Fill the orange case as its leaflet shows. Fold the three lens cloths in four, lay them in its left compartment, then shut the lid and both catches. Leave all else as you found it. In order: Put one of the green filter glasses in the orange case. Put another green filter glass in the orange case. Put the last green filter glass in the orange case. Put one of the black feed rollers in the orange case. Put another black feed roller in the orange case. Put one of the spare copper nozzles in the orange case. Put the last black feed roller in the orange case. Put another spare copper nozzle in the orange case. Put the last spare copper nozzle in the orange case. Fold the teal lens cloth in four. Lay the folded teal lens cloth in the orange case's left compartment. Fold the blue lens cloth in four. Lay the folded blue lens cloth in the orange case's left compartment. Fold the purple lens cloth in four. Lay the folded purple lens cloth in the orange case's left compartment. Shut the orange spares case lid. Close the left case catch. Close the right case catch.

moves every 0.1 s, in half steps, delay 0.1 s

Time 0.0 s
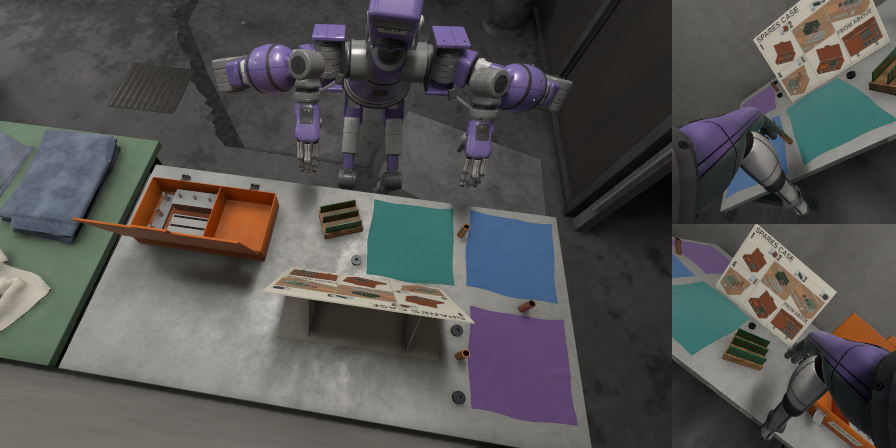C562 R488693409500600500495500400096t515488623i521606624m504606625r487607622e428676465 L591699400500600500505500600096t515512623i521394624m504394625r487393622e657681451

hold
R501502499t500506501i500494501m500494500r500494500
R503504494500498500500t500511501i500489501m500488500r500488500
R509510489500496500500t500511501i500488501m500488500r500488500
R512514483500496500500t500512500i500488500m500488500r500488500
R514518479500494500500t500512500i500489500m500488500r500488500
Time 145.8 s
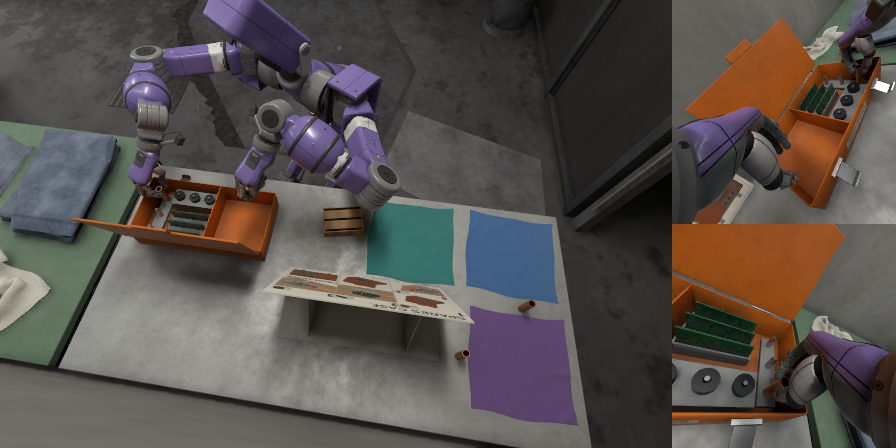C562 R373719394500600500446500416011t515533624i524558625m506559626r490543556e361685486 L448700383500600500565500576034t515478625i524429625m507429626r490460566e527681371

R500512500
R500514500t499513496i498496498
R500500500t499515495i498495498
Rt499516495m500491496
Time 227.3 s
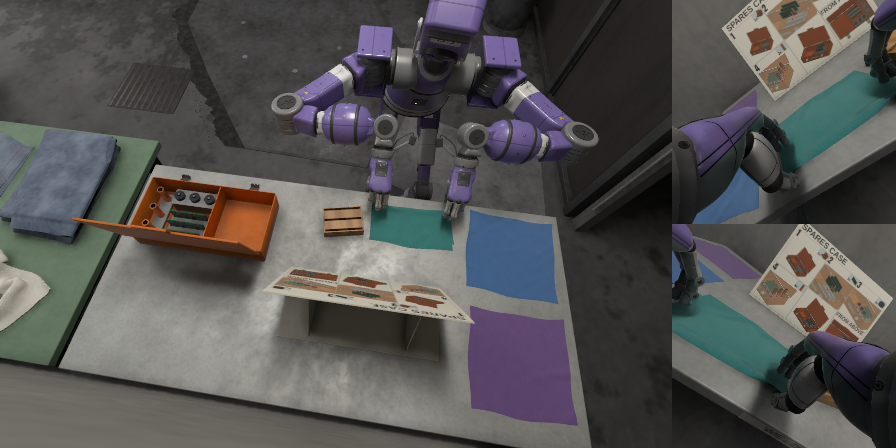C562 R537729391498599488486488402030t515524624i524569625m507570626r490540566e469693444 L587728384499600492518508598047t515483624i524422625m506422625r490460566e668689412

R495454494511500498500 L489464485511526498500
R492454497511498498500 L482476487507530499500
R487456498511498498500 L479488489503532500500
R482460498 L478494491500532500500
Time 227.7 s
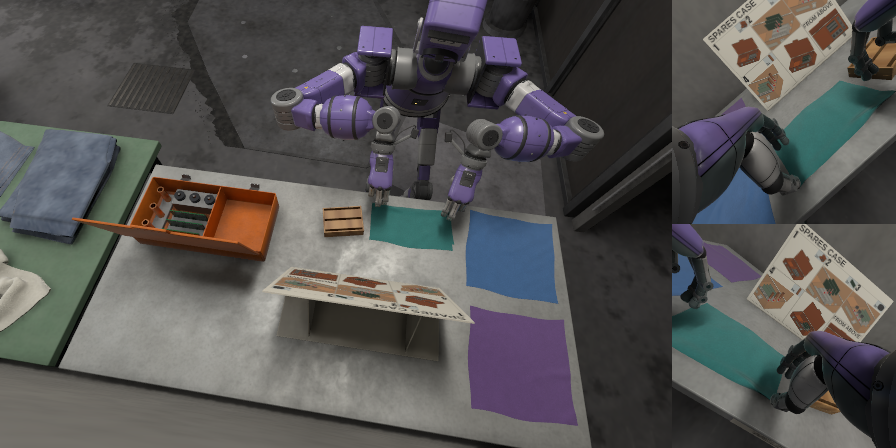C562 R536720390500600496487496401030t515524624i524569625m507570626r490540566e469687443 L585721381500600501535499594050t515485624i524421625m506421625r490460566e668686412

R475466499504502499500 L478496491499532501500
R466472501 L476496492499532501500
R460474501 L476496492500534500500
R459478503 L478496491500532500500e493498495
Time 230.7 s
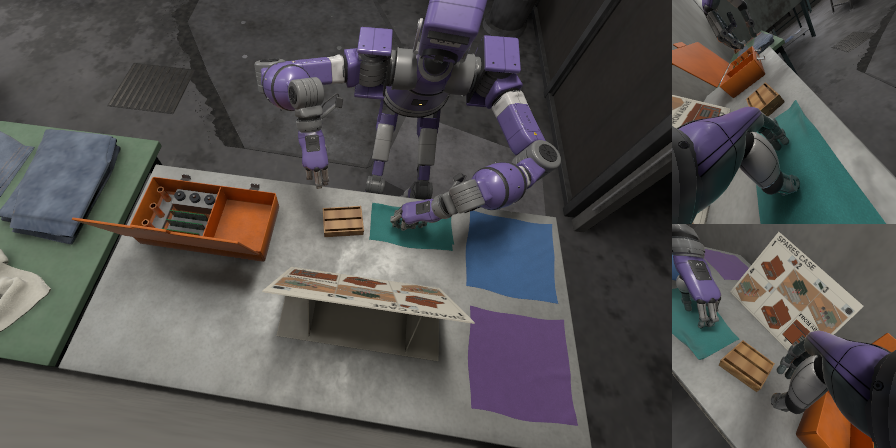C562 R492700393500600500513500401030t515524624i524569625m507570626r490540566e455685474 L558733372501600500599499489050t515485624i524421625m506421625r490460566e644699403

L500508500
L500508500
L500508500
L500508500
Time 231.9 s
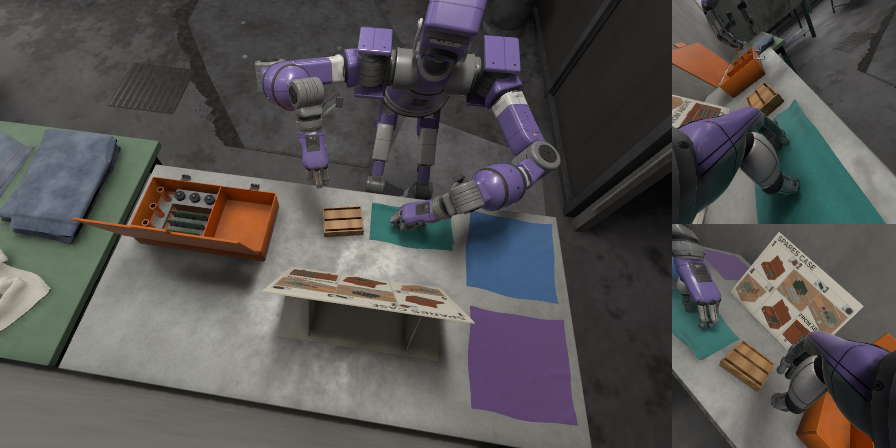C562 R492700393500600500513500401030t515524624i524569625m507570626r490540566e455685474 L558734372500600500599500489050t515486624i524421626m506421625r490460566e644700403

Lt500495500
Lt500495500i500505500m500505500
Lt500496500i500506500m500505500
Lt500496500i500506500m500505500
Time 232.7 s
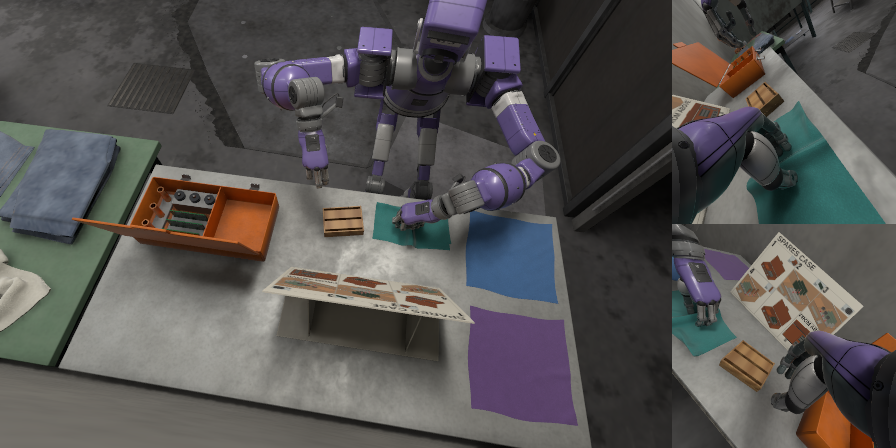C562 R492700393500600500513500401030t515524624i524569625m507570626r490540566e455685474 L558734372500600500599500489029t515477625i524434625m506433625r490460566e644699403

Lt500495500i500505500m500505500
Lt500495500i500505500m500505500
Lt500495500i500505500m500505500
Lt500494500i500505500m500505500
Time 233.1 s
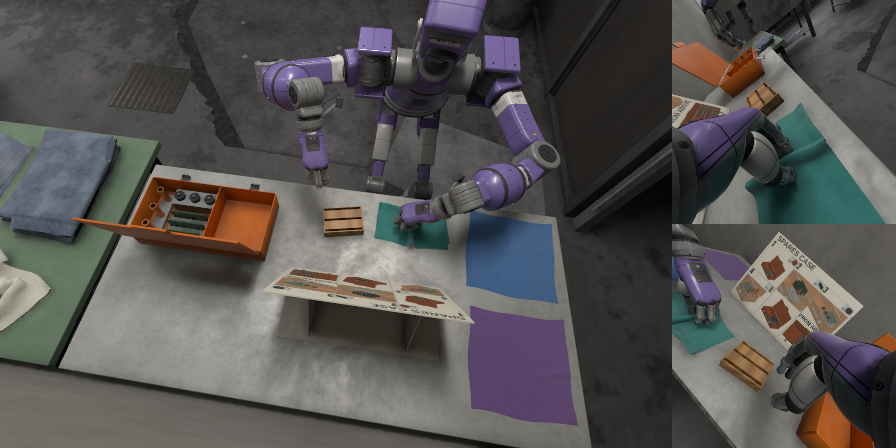C562 R492700393500600500513500401030t515524624i524569625m507570626r490540566e455685474 L558734372500600500599500489017t515472625i524440625m506439625r490460566e644699403

Lt500494500i500505500m500505500
Lt500494500i500505500m500505500
Lt500494500i500505500m500505500
Lt500498499i500506499m500506499
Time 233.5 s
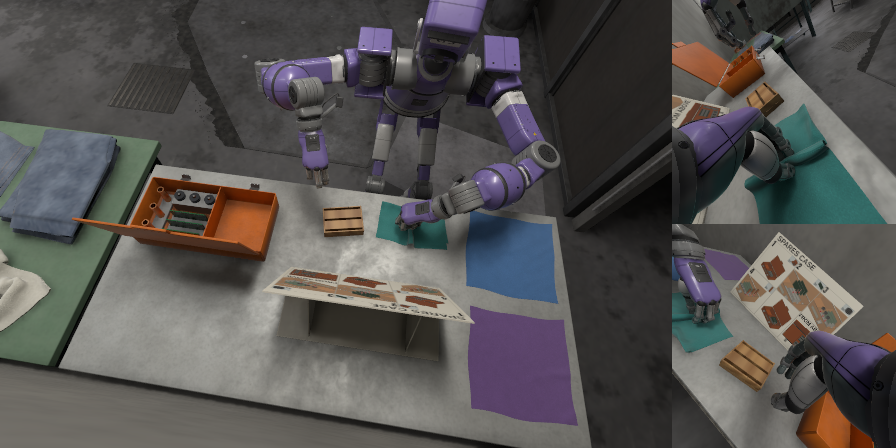C562 R492699393500600500513500401030t515524624i524569625m507570626r490540566e455685474 L558734372500600500599500489009t515469625i524445626m506444626r490460566e644699403

Li500507499m500507499
Lt501493499i499504499m500502499
Lt502480494i497506497m499506496r500500499
Lt503468488i496511494m499511493r500500497
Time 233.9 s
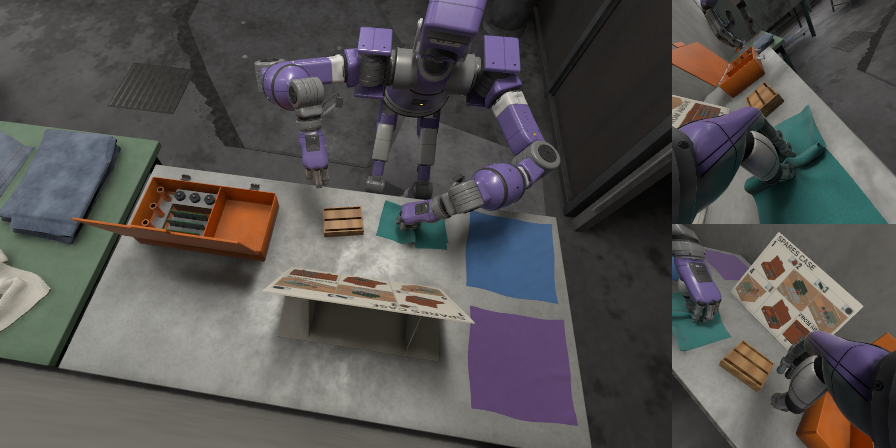C562 R492700393500600500513500401030t515524624i524569625m507570626r490540566e455685474 L558734372501600500599499489005t515468625i524450625m507447626r490460566e643699403

Lt504465483i496514492m498515491
Li496515493r500500497
Lr500500497
Lm497513493
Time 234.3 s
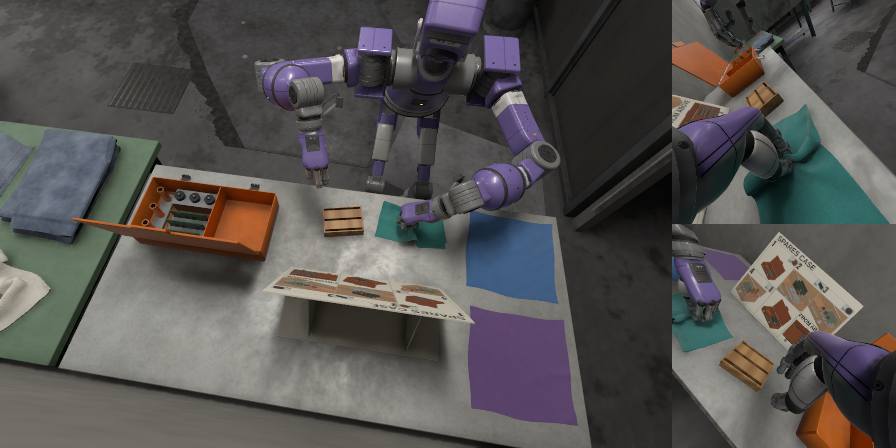C562 R492699393500600500513500401030t515524624i524569625m507570626r490540566e455685474 L558734372501600500599499489000t515463624i522449625m508449624r490460563e644699403

Li497516492r500500497
Lm497514492r500499497
L500510500t504467484
Lr500499498
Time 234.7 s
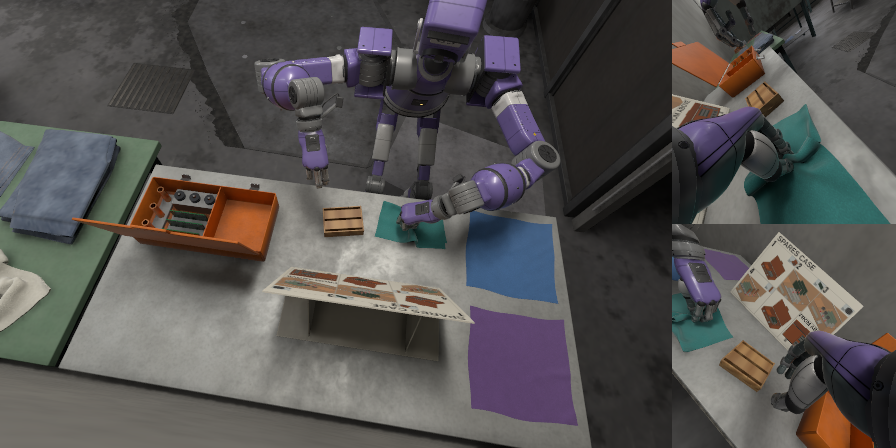C562 R492700393500600500513500401030t515524624i524569625m507570626r490540566e455685474 L558734372500600500599500489000t515463624i523450625m507449624r490460559e644699403

Lr500499498
hold
L501508501r500499499
Lr500499499
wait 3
L501510499
hold
hold
L500508500
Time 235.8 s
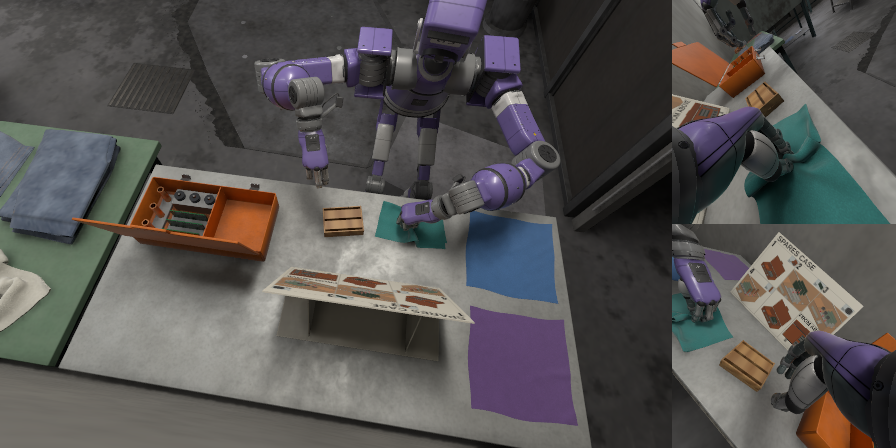C562 R492700393500600500513500401030t515524624i524569625m507570626r490540566e455685474 L558734372500600500599500489000t515463624i523449625m506449624r490457556e644700403

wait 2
L500500500
L500492500
L500478500
L500464500
L500454500i496517492
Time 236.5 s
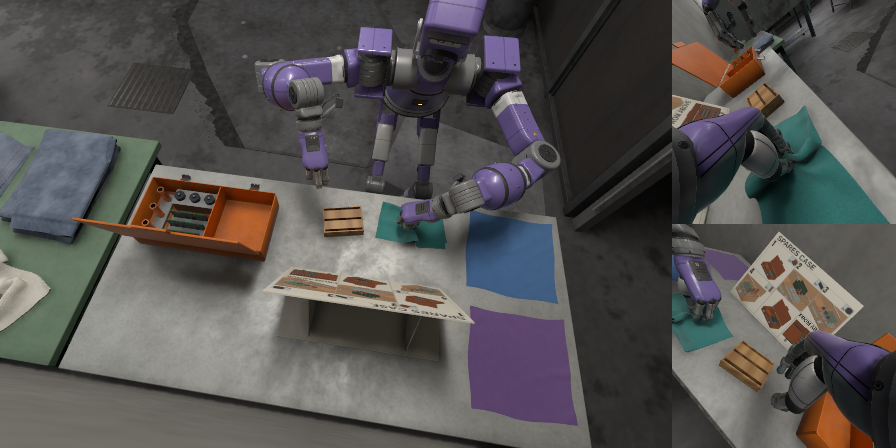C562 R492700393500600500513500401030t515524624i524569625m507570626r490540566e455685474 L558732372501600500599499489000t515462624i523449625m506449624r490457556e643698403

L500448500
L500448500
L500448500
L500448500e493466498
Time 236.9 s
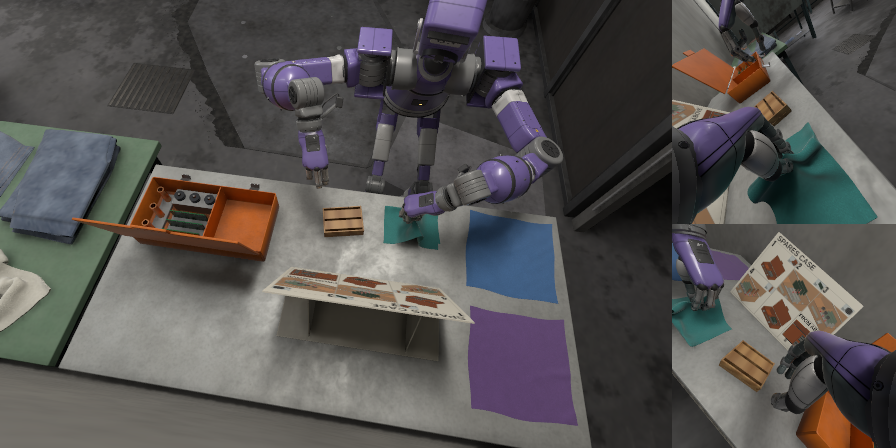C562 R492700393500600500513500401030t515524624i524569625m507570626r490540566e455685474 L558722372501600500599499489000t515462624i523449625m506449624r490457556e642694402

L500446500
L500446500
L500450500
L500448500
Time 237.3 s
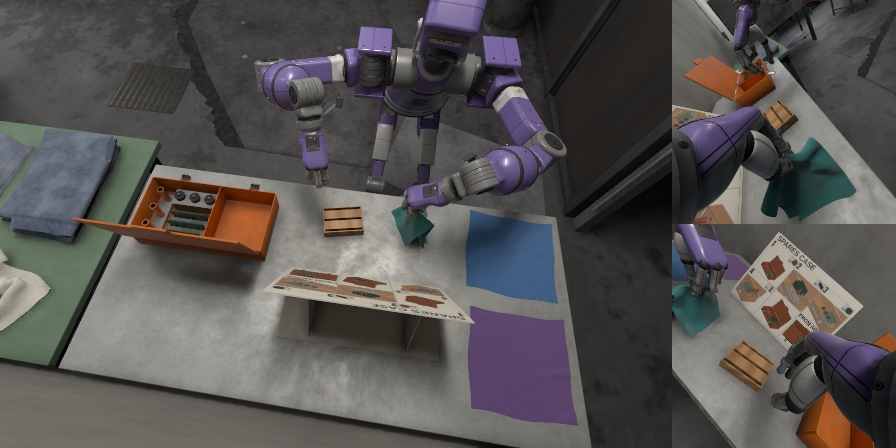C562 R492700393500600500513500401030t515524624i524569625m507570626r490540566e455685474 L558711372501600500599499489000t515462624i523449625m506449624r490457556e641687402

L500448500
L500446500
L500446500
L500448500
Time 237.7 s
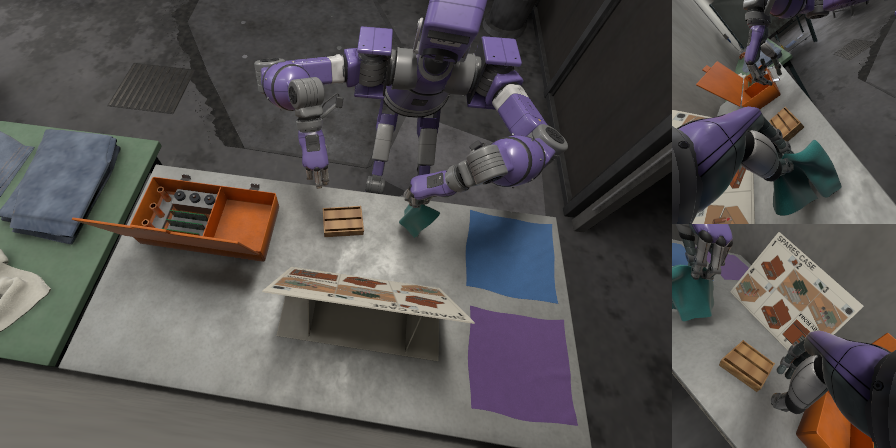C562 R492700393500600500513500401030t515524624i524569625m507570626r490540566e455685474 L558699372501600500599499489000t515462624i523449625m506449624r490457556e638681402

L500448500e487464504
L500454500e488468505
L500462500e487472504
L500470500
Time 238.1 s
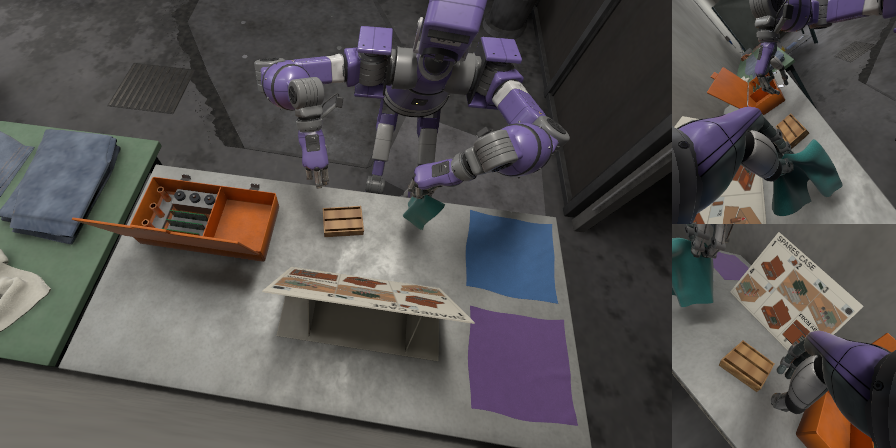C562 R492699393500600500513500401030t515524624i524569625m507570626r490540566e455685475 L558689372501600500599499489000t515462624i523449625m506449624r490457556e635674403

L500478500
L500488500
hold
hold
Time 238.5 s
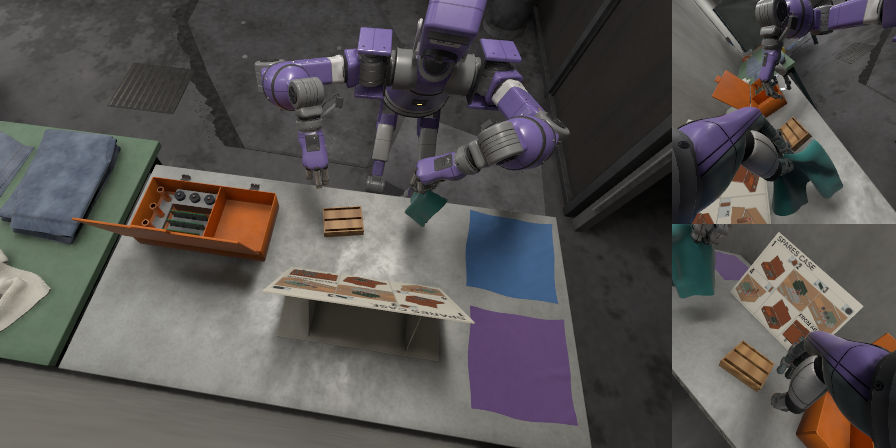C562 R492699393500600500513500401030t515524624i524569625m507570626r490540566e455685474 L558684372501600500599499489000t515462624i523449625m506449624r490457556e633671403

hold
hold
hold
hold
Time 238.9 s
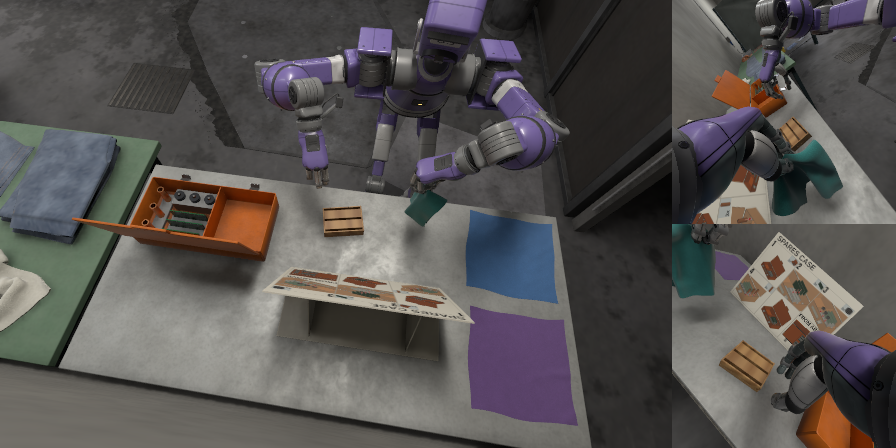C562 R492700393500600500513500401030t515524624i524569625m507570626r490540566e455685474 L558684372501600500599499489000t515462624i523449625m506449624r490457556e633671403

hold
hold
hold
hold
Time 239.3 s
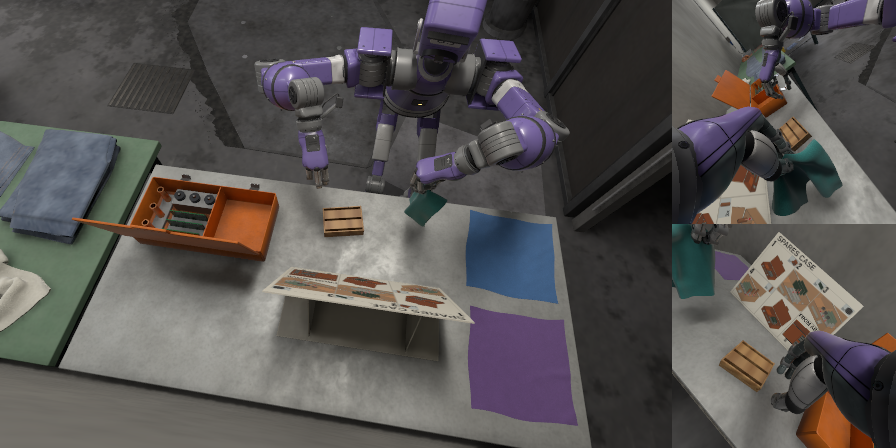C562 R492700393500600500513500401030t515524624i524569625m507570626r490540566e455685474 L558684372501600500599499489000t515462624i523449625m506449624r490457556e633671403

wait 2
B501498499
B501495498
B502491496
B504487493
B505483491
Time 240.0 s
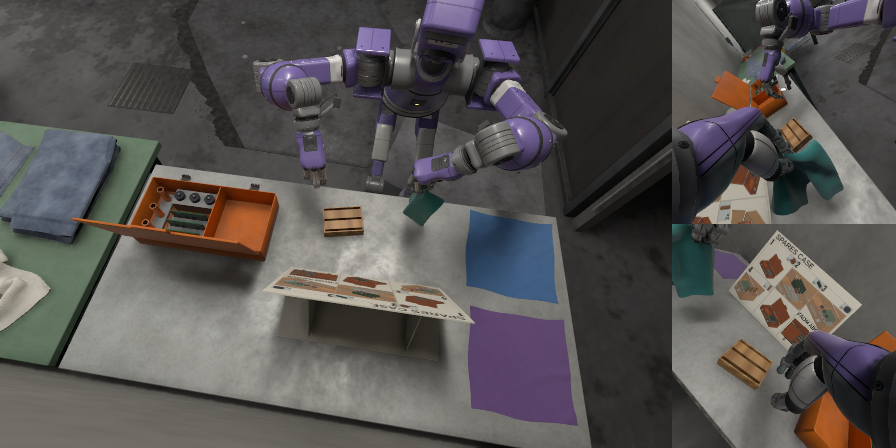C562 R490700393500600500512500401030t515524624i524569625m507570626r490540566e453685475 L556684372501600500599499488000t515462624i523449625m506449624r490457556e631671403

B506480490
B506477488
B507473486
B508470485
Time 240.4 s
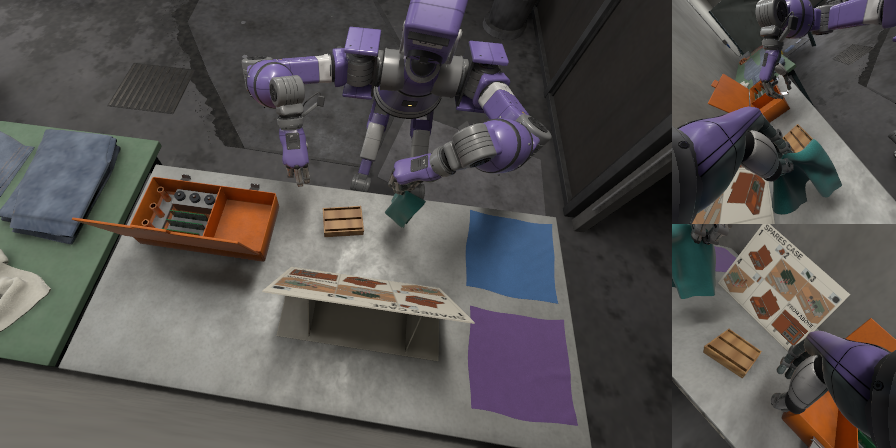C562 R478699395500600500509500400030t515524624i524569625m507570626r490540566e443685477 L543684372501600500599499485000t515462624i523449625m506449624r490457556e619671400

B509468484
B510466482
B510464482
B510462481
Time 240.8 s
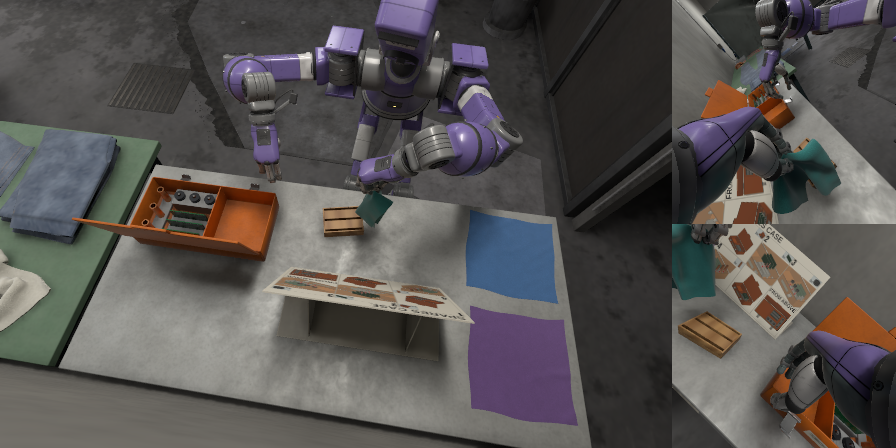C562 R459700398500600500504500400030t515524624i524569625m507570626r490540566e428685482 L523684372501600500598499481000t515462624i523449625m506449624r490457556e600671397

B511461480
B511460479
B511460480
B510461480
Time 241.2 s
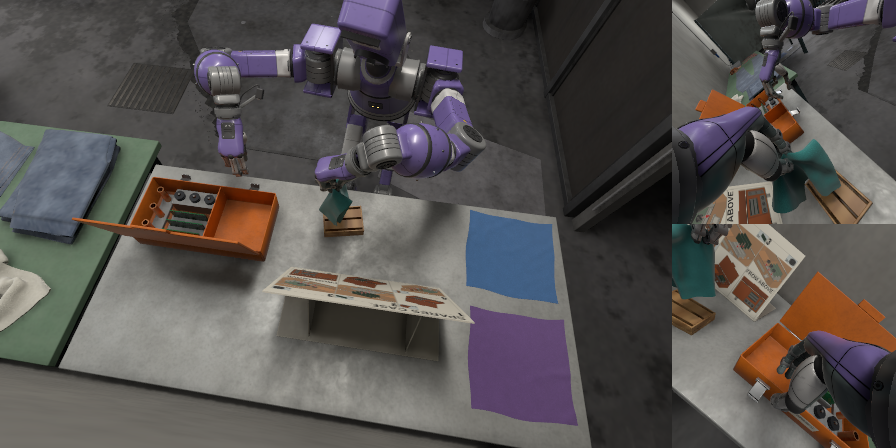C562 R435700403500600500498500400030t515524624i524569625m507570626r490540566e410685489 L498684373501600500597499475000t515462624i523449625m506449624r490457556e577671393

B510461480
B510463481
B510464482
B510466483
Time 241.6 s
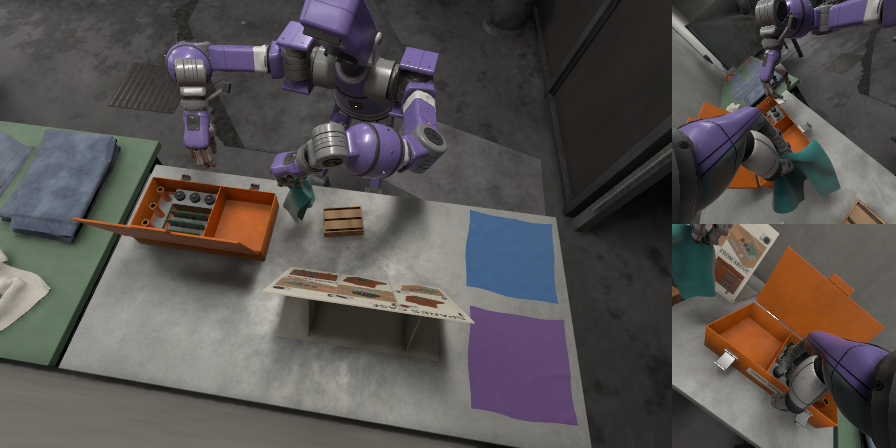C562 R412700410500600500493500400030t515524624i524569625m507570626r490540566e392685497 L473684377501600500595499469000t515462624i523449625m506449624r490457556e553671392

B509468484
B508470485
B507472486
B507476488
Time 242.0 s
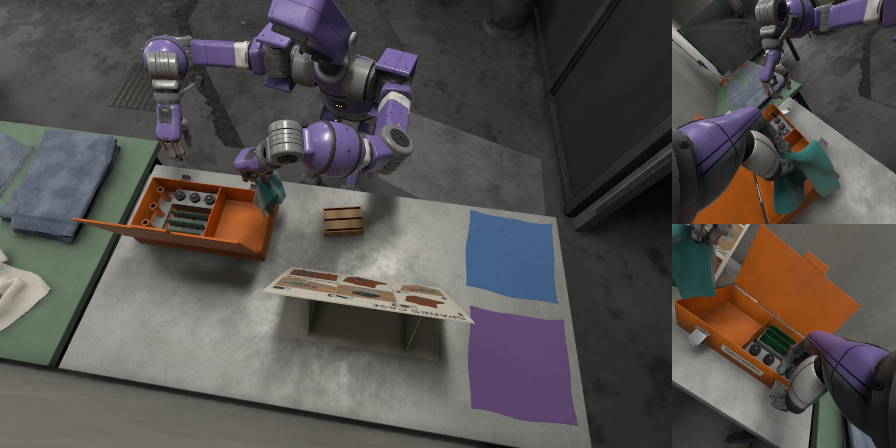C562 R393700416500600500488500401030t515524624i524569625m507570626r490540566e377686504 L452684380501600500594499465000t515462624i523449625m506449624r490457556e533671392

B506480489
B505484491
B503488493
B502491495
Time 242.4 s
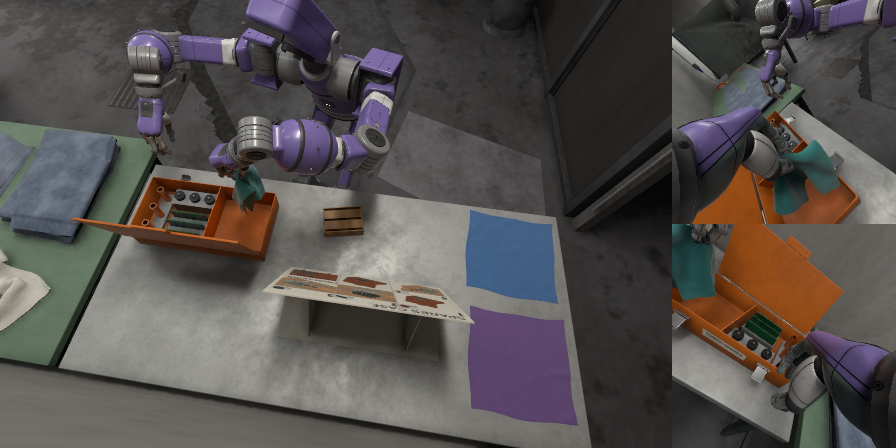C562 R381700421501600500485500401030t515524624i524569625m507570626r490540566e368686510 L439684383501600500592499462000t515462624i523449625m506449624r490457556e520671392

B501495498
hold
hold
hold
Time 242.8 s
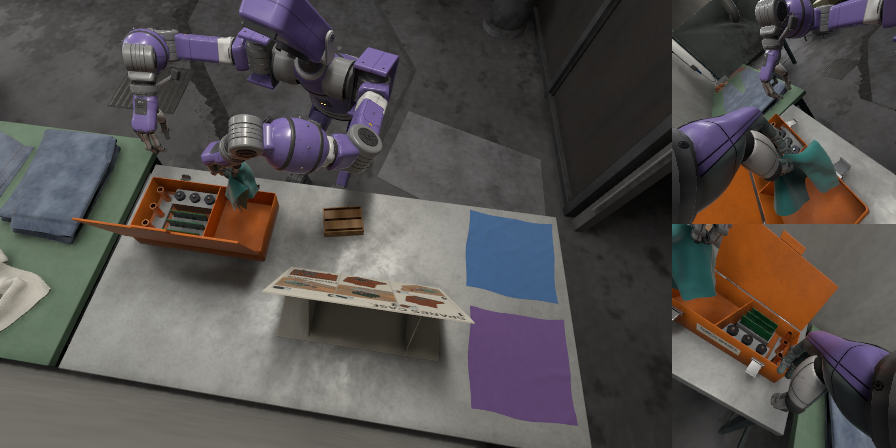C562 R378700423501600500484500401030t515524624i524569625m507570626r490540566e366686511 L435684384501600500592499461000t515462624i523449625m506449624r490457556e517671392

hold
hold
hold
hold
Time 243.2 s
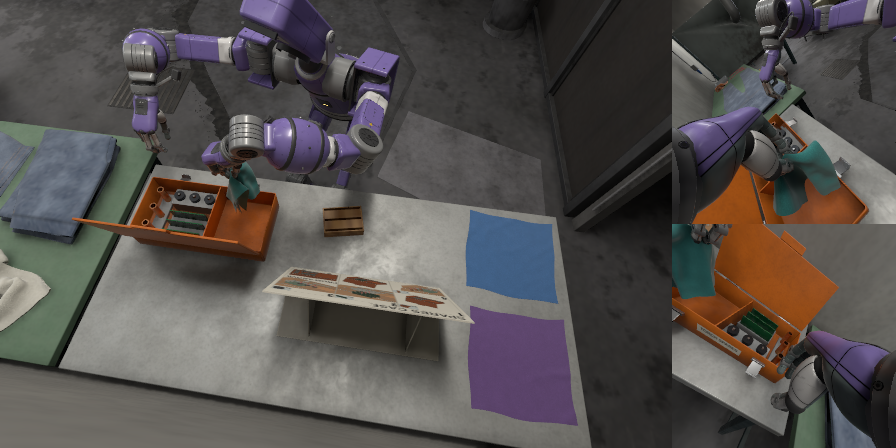C562 R378700423500600500484500401030t515524624i524569625m507570626r490540566e366685511 L436684384501600500592499461000t515462624i523449625m506449624r490457556e517671392

hold
hold
hold
L500500497500496500500
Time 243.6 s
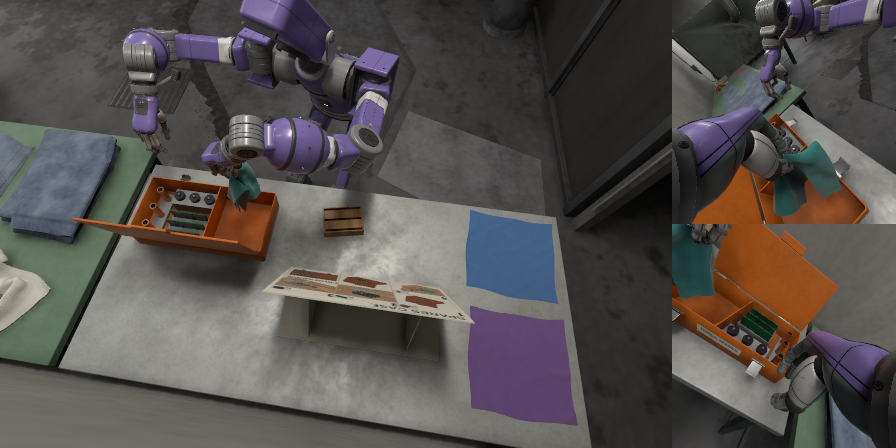C562 R378700423500600500484500401030t515524624i524569625m507570626r490540566e366685511 L436684384501600500592499461000t515462624i523449625m506449624r490457556e517671392

L499500496500490500500
L499500493499484501500
L499500490499478501500
L499500487500472503500
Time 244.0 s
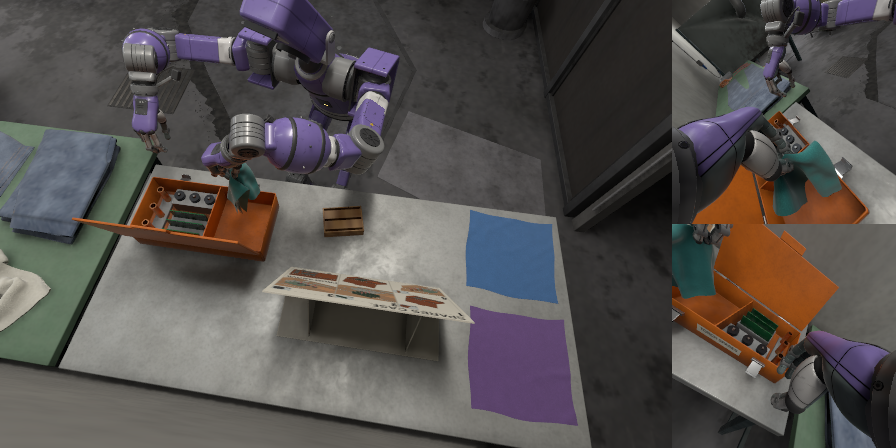C562 R378700423500600500484500401030t515524624i524569625m507570626r490540566e366685511 L435684383501600500594499467000t515462624i523449625m506449624r490457556e518671392

L498500486500470503500
L499500484499468501500
L498500486499468501500
L498500486499468501500
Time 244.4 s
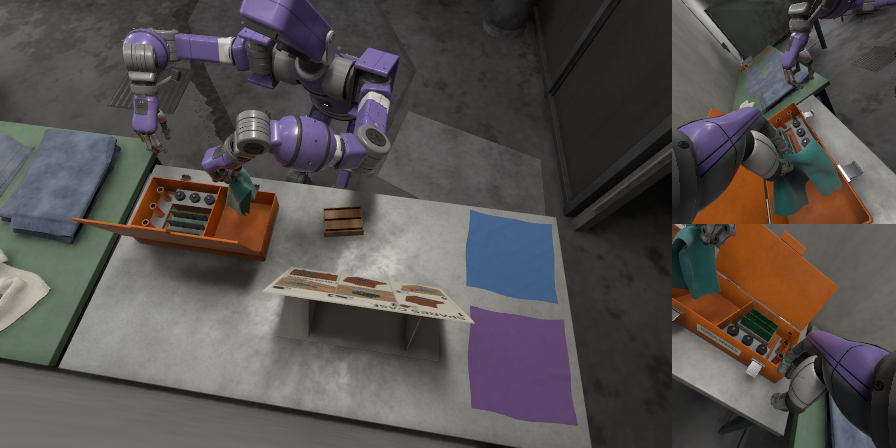C562 R378700423500600500484500401030t515524624i524569625m507570626r490540566e366685511 L435684380499600499599500488000t515462624i523449625m506449624r490457556e522671391

L498500486499468501500
L498498486500468503500e513486502
L499498487500468503500e517484504
L498500486499468501500
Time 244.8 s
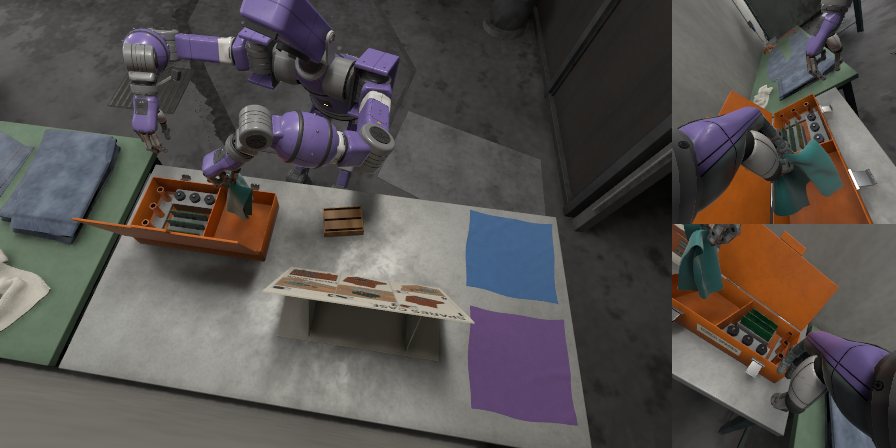C562 R378700423500600500484500401030t515524624i524569625m507570626r490540566e366685511 L435684377499600498599502512000t515462624i523449625m506449624r490457556e524669392

L498502486499468501500
L498500486499468501500
L498500486499468501500
L498498486497468503500
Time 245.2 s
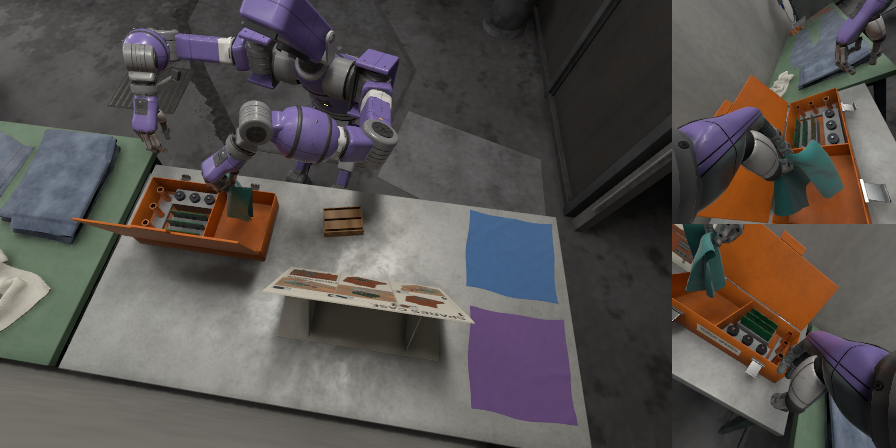C562 R378700423500600500484500401030t515524624i524569625m507570626r490540566e366686511 L434684374498600497594503535000t515462624i523449625m506449624r490457556e526667392

L498500486499468501500
L498500486499468501500
L498500486499468501500
L498500486499468501500
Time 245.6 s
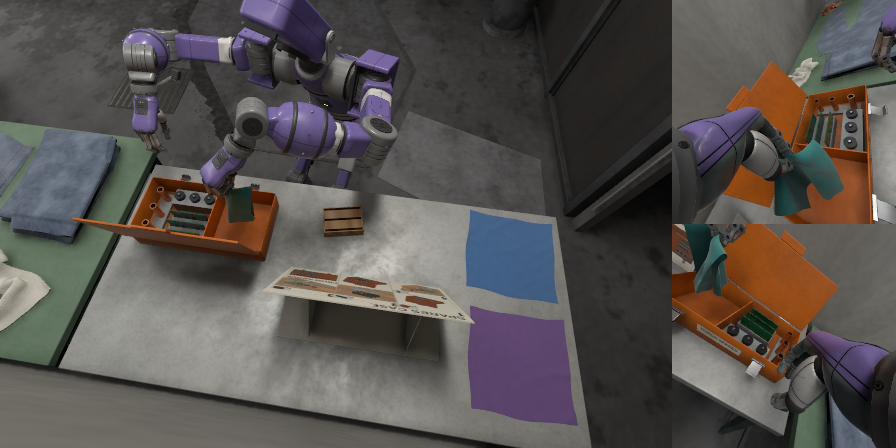C562 R378700423500600500484500401030t515524624i524569625m507570626r490540566e366686511 L434684371498600496583504556000t515462624i523449625m506449624r490457556e525664393

L498500486499468501500
L498500486499468501500e488484508
L498500486499468501500t505467484e487482509
L498500486499466501500
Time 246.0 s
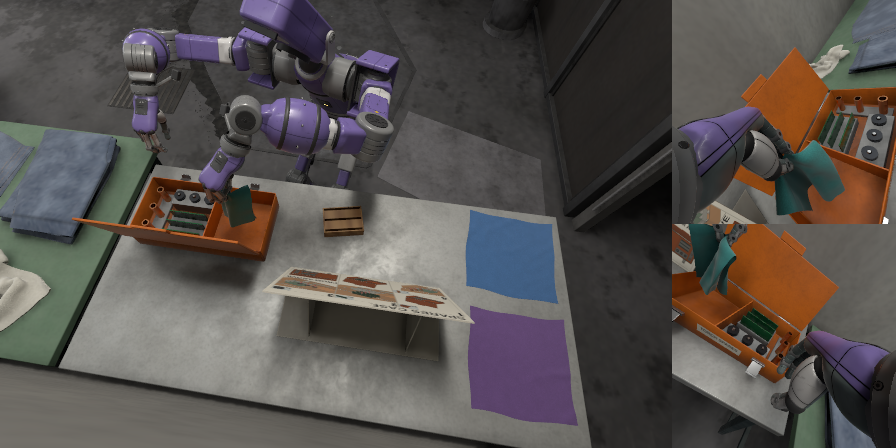C562 R378700423500600500484500401030t515524624i524569625m507570626r490540566e366686511 L433684368498600494567506574000t515462624i523449625m506449624r490457556e522662394

L498500486499468501500
L498498486499468501500
L498500486499468501500
L498500486499468501500
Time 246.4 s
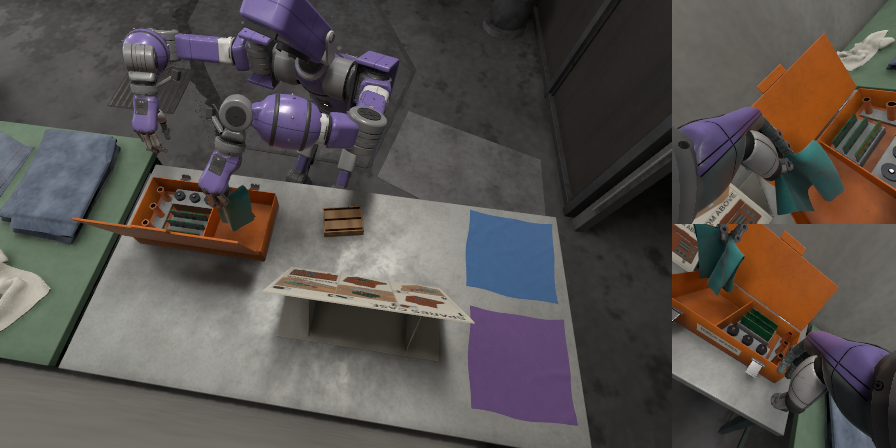C562 R378700423500600500484500401030t515524624i524569625m507570626r490540566e366686511 L433684365498600493547507588000t515462624i523449625m506449624r490457556e518659396

L499500487499470501500
L499500487499472501500
L498500489499474501500
L498500491499480501500
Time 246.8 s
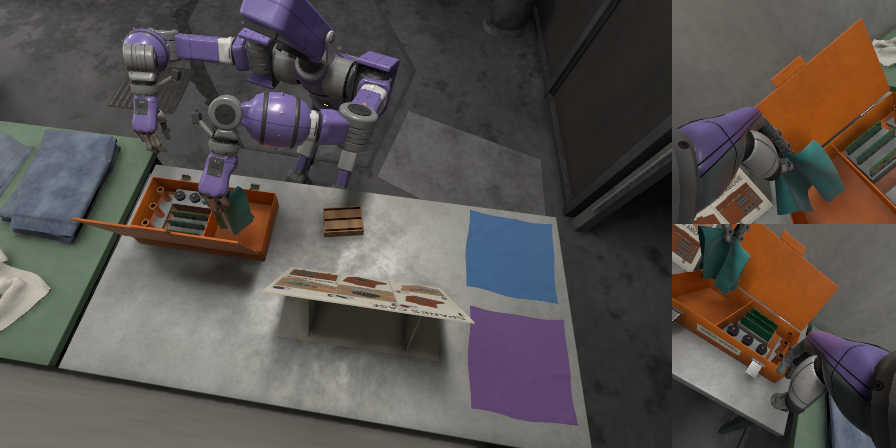C562 R378700423500600500484500401030t515524624i524569625m507570626r490540566e366686511 L433684362498600492527508596000t515462624i523449625m506449624r490457556e513658398

L499500496499486501500
L500500497
hold
hold
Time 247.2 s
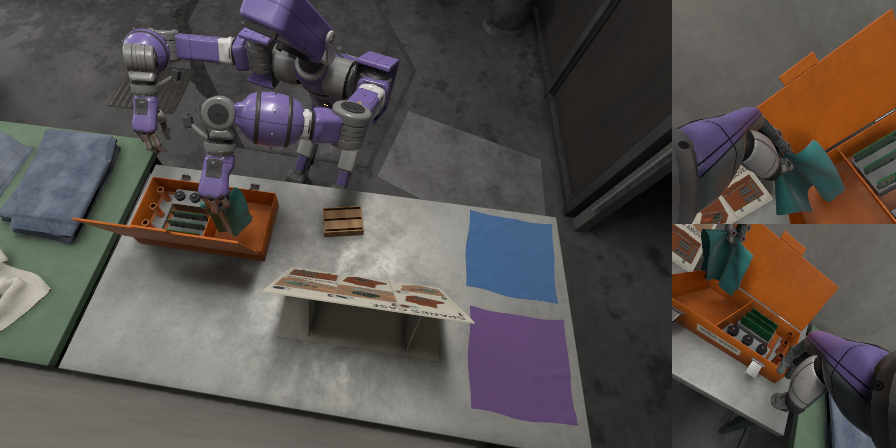C562 R378700423500600500484500401030t515524624i524569625m507570626r490540566e366686511 L432684360498600491516509598000t515462624i523449625m506449624r490457556e510658399

hold
hold
hold
hold
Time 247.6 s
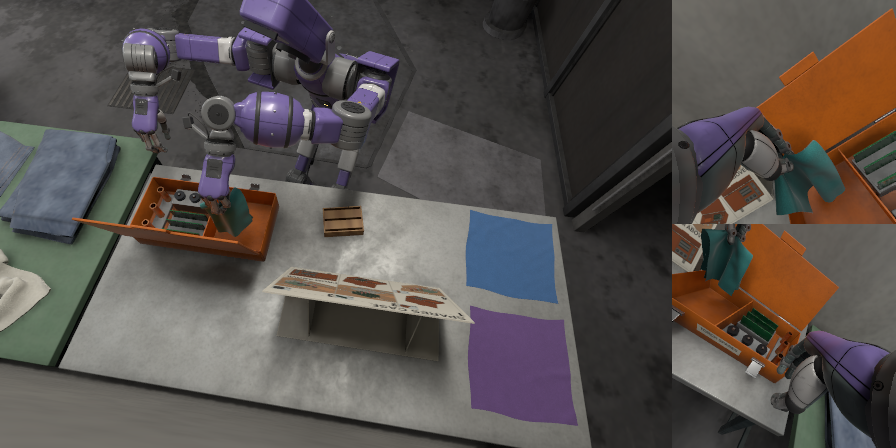C562 R378700423500600500484500401030t515524624i524569625m507570626r490540566e366686511 L432684360498600491516509598000t515462624i523449625m506449624r490457556e510658399

hold
hold
hold
hold
